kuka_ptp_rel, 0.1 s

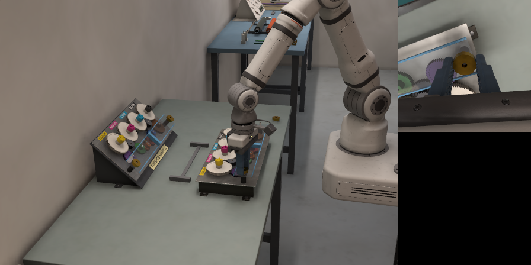R joints -40 22 121 0 37 -127, 395 281 94, 0 0 -100, 21 98 -1, 28. Torso joints 503. Base. Camera 105 1619 823, 28 -87 -41, -96 -29 -3

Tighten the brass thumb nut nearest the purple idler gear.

PTP_REL {A1 0.03, A2 0.01, A3 0.00, A4 0.10, A5 0.00, A6 11.29}
GRIP(0.0)
